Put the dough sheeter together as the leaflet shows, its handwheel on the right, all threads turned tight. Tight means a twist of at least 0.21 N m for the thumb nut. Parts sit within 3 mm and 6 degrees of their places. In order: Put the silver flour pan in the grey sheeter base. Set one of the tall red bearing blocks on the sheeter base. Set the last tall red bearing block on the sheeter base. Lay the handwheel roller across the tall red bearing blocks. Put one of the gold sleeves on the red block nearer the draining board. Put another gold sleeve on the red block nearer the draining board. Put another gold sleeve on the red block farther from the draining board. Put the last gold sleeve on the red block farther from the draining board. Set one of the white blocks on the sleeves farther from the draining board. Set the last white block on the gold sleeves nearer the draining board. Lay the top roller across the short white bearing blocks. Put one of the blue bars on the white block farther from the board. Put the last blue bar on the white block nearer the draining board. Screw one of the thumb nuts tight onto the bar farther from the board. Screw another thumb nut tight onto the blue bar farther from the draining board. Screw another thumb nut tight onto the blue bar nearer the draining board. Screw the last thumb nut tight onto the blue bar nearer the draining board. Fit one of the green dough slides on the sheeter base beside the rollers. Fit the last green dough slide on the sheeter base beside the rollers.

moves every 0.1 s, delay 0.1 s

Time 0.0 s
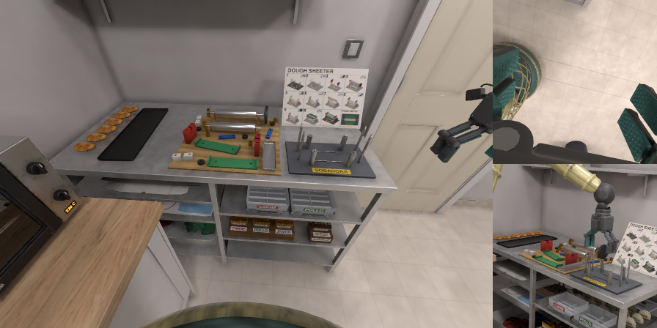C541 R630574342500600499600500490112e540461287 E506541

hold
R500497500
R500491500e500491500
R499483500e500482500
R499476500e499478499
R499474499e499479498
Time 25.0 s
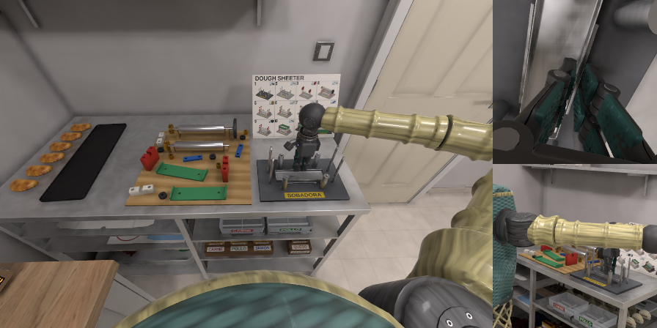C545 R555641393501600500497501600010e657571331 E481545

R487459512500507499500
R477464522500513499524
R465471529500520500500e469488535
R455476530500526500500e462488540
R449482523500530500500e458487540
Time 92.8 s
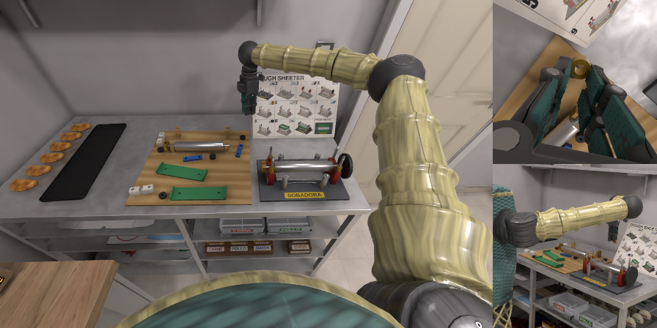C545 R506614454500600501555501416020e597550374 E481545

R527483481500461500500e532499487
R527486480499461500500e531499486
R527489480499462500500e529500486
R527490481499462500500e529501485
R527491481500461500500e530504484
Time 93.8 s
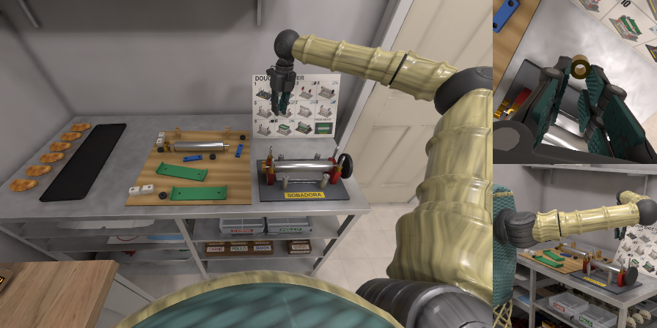C545 R537603433500600500588500547020e630553356 E481545

R527496481500462500500
R527496481499462500500
R527497480499461500500
R527498480500461500500e524509479
R527498481500462500500e523511479
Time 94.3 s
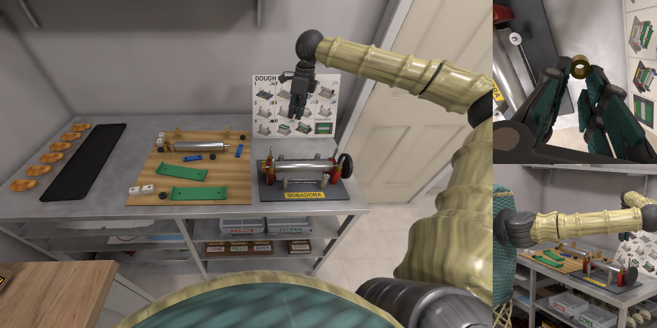C545 R553602423500600500533500594020e644556345 E481545

R527499481500462500500e522509478
R527500481500461500500e521510478
R527500481500461499500
R527502480500462499500
R527502480499462500500
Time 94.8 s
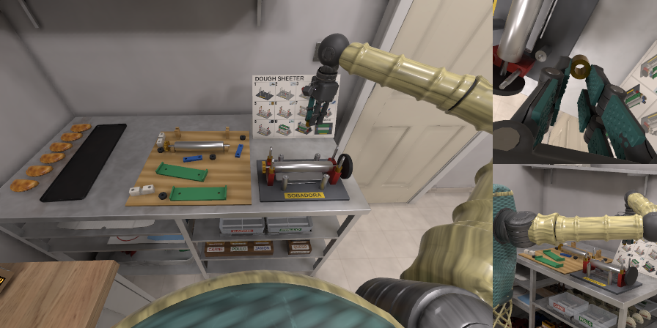C545 R568603412500600500461500592020e656562332 E481545

R527503481499461500500
R527504481500461500500
R525506482500464500500
R523507483500467500500
R519508486500472500500
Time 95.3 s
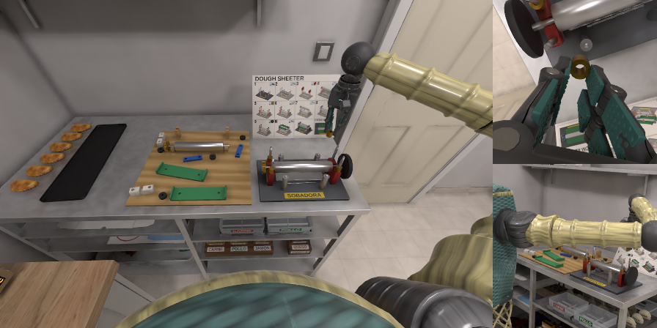C545 R583606402500600500411500545020e666568317 E481545

R515508489500478500500
R509508493500486500500
R504507496500493500500
R501504498499497499500
hold
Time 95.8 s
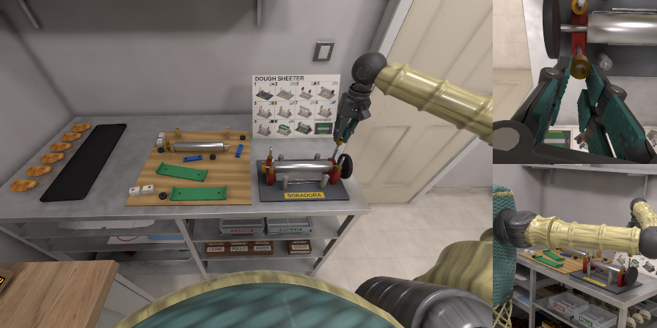C545 R588610399501600500403500522020e669570312 E481545

R499499500500500500500
hold
hold
R499501499
R498503499501500500500
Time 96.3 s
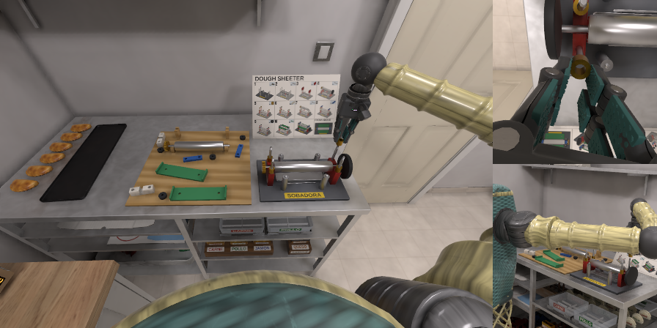C545 R588610399500600500402500522020e669570312 E481545

R499504499
R500504500
R499504500
R499504500
R499504500
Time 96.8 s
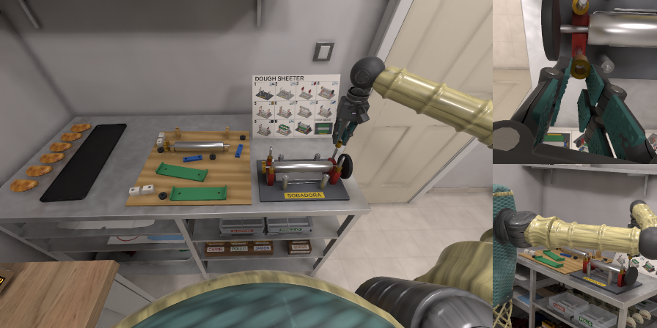C545 R587613399500600501402500522020e669571311 E481545

R500504499
R500504499
R499504499
R499504500
R499504500
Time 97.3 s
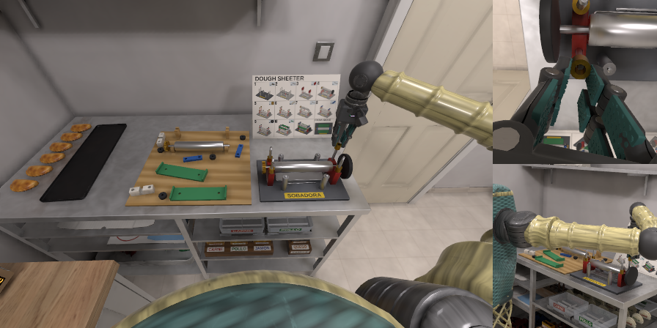C545 R587615399500600501402500522020e669571311 E481545

hold
hold
hold
R500507500
R500516500
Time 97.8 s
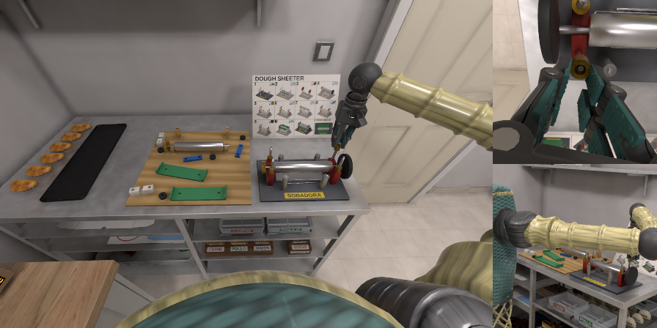C545 R587617399500600501402500522020e669571311 E481545

R500525500
R500529500
R500523500
R500513500500500500510
R500505500500500500508
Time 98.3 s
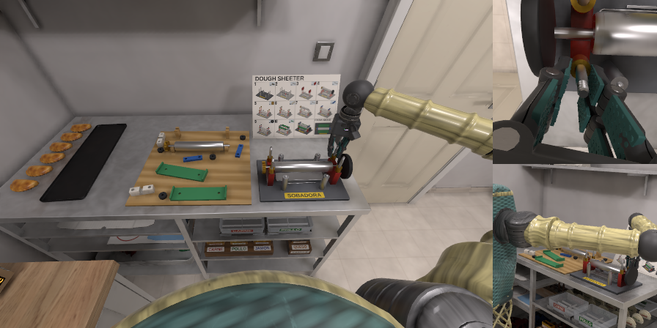C545 R587629399500600501402500522020e670573311 E481545

hold
hold
R499499499
hold
hold
hold
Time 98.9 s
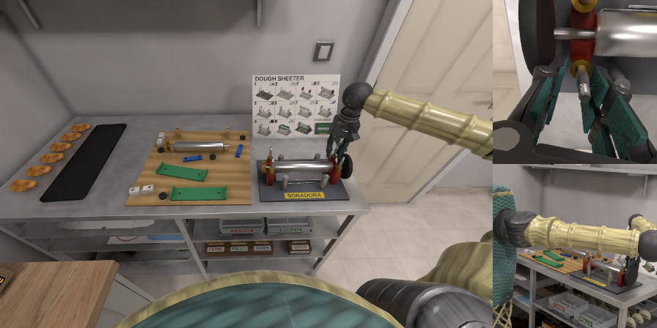C545 R587630399500600501402500522028e670573311 E481545

hold
hold
R498499500
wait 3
R499491499
R499481499
R498467500
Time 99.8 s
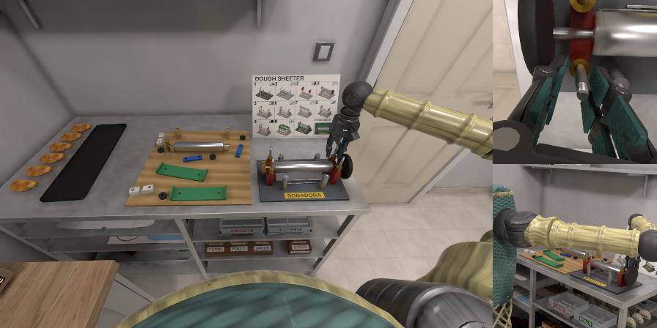C545 R587627399500600501402500522028e669572311 E481545

R496458499
R488461498500499500500
R477470496e493494515
R461479494500497500500
R448487492499496500540
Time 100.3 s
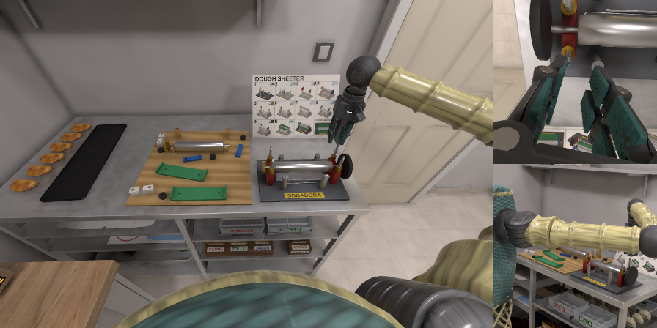C545 R580608398500600501402500521028e666568317 E481545

R441491491499496500540
R439496490500496500540
R439500490500496500540e472486537
R439502489500496500500e469489538
R439505490500496500500e468489537
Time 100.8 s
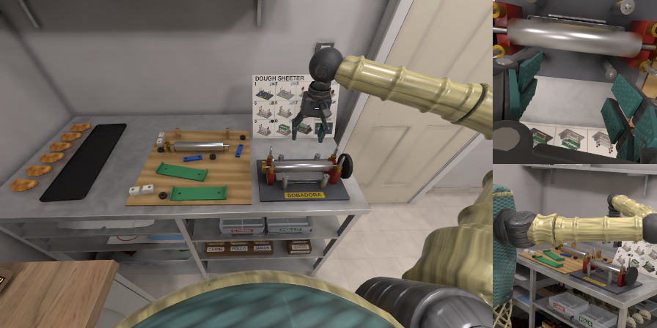C545 R548606392501600501401501513095e651560338 E481545

R440505490500496501500e464487536
R440506490500496501500e461489536
R440507490500496501500e457492536
R439508490500496501500e454491535
R440509490500496501500e452492533
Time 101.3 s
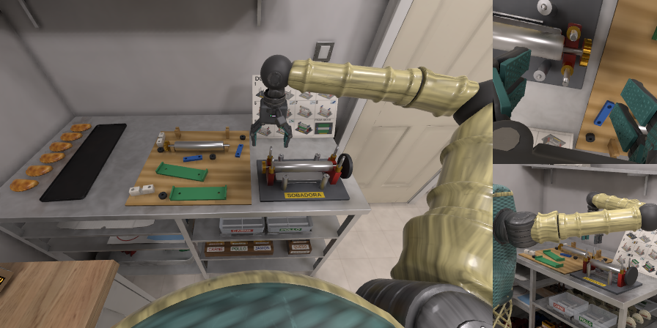C545 R515609387501600501400501505097e628554358 E481545

R440509490500496501500e450494531
R441510490500496501500e447496529
R441511491500496501500e445498527
R441512491500496501500e446498524
R440512491500496501500e442501522
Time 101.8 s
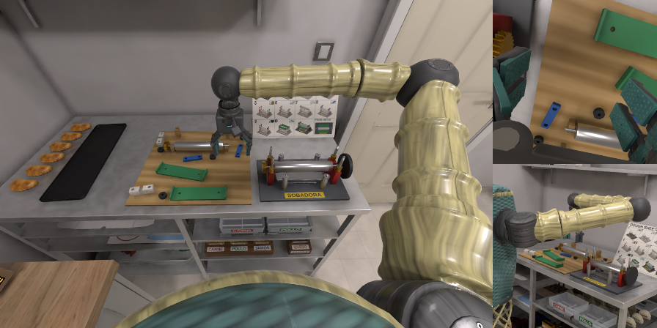C545 R483615381501600500400501498097e599551373 E481545

R441513491500497500500e443501519
R441514491500496500500e442502516
R441514491500496501500e442505513
R441514490501496501500e443506510
R442516491501496501500e444509508
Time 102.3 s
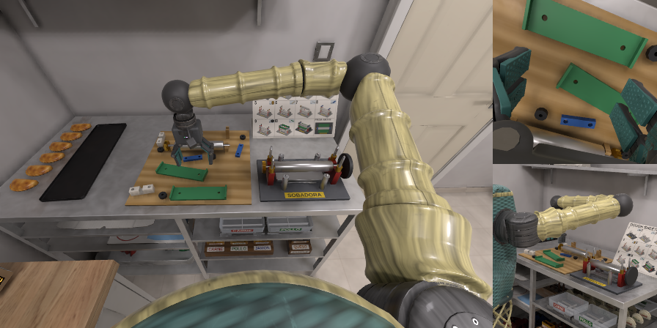C545 R450622376501600500400501490097e566552382 E481545

R442517491500496501500e443510505
R442518491500496501500e444511502
R443519491501497501500e444513499
R444520492501497501500e444512496
R448523493501496501500e447514494
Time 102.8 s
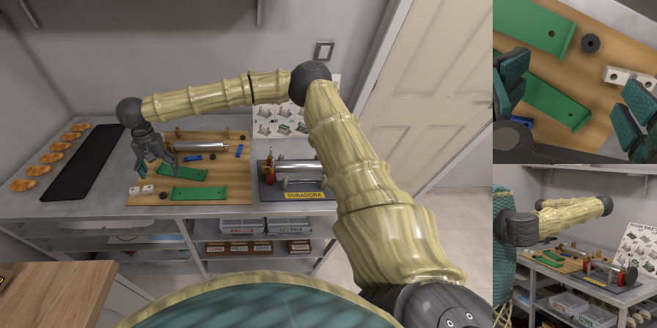C545 R419631370501600500401501483097e534559382 E481545

R454524494501497501500e454515493
R469521496500498501500e470515495
R484516498e484510497
R494509500e495505499
Re499502500
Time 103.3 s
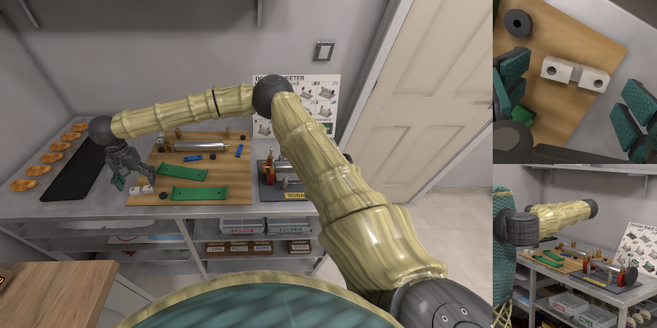C545 R401642367501600499402501479097e518565380 E481545

hold
hold
hold
hold
R501500501
hold
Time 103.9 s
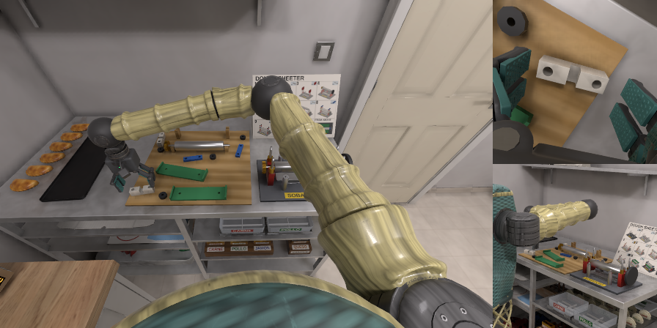C545 R401642367500600500402500479097e519565380 E481545

hold
hold
R500504500
R501510500501499500500
R501516500e498508500
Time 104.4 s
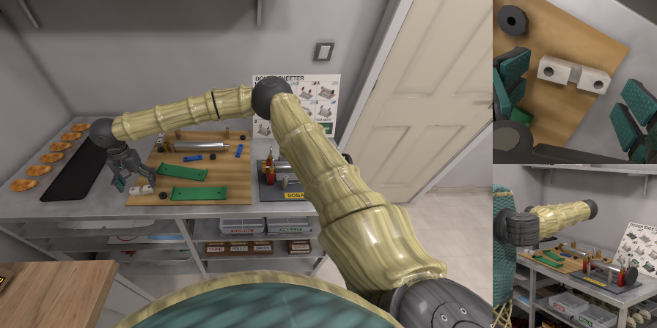C545 R401645368500600500402500479097e519565380 E481545

R500518500e498511500
R500515500e498509500
R500509500500500500478e499505500
R500504500e499503500
Re499501500
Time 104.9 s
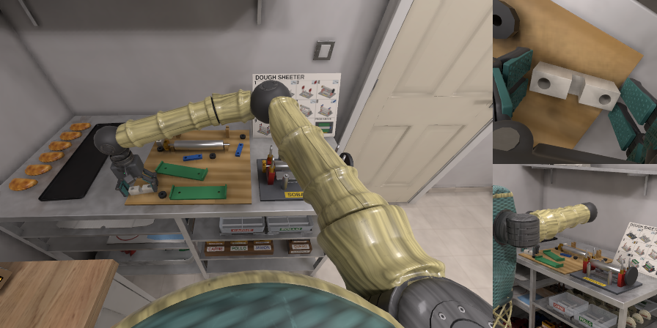C545 R401650368500600500402500478084e518568380 E481545

R500501500
R500500499
R500495499
R502488500
R508481501500502500500e509491502
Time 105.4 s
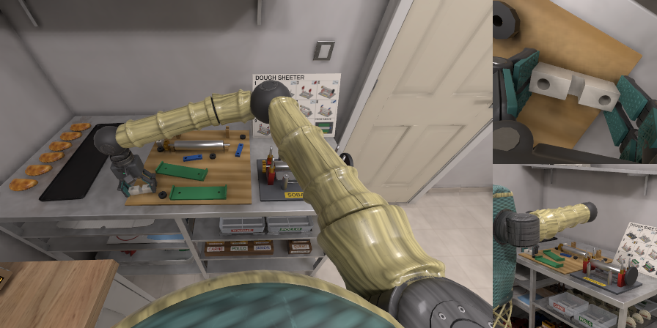C545 R402648368500600501402500478083e519567380 E481545

R516476502500504500500e519489504
R528474503500507500500e528484505
R538474503500511500500e539483506
R549474504499514500500e550484506
R557474506499515499500e556483504
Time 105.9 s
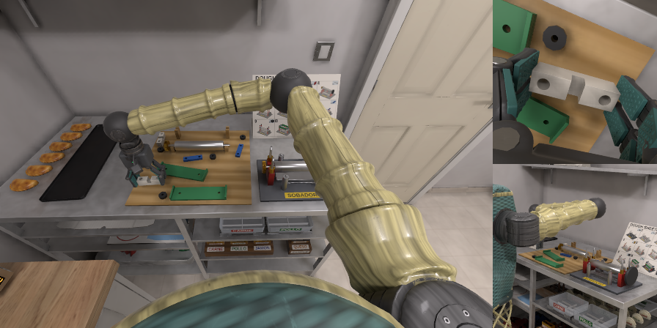C545 R419635370499600501400499495083e538559383 E481545

R561477506499516499500e560484501
R561478506499516499500e562485498
R561479506499517499500e563487495
R562480506500517499500e561487491
R563482505500517499500e563491488
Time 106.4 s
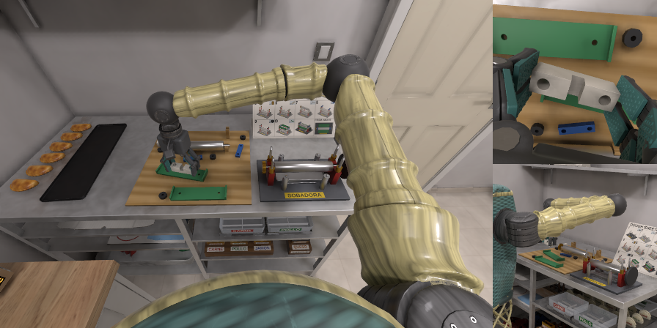C545 R452623373499600501403499526083e572551381 E481545

R563482506499517499500e563491484
R563483506499517499500e563493481
R563484506499517499500e562497478
R563485506499517499500e562498474
R564486506500517499500e560502471
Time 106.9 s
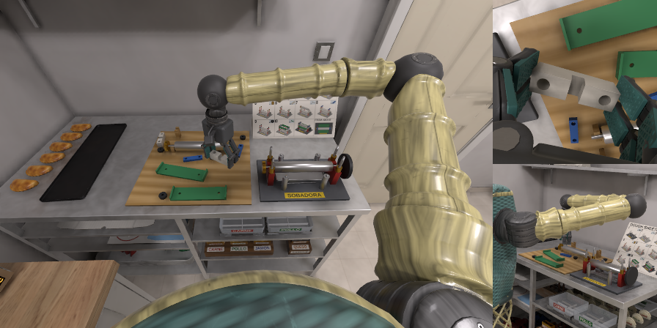C545 R487614376499600501417499555083e607549369 E481545

R564487506500518499500e558504468
R564487506499518499500e556505465
R564488506499517499500e554507462
R564488507500517499500e552511460
R564490506500518499500e549513458
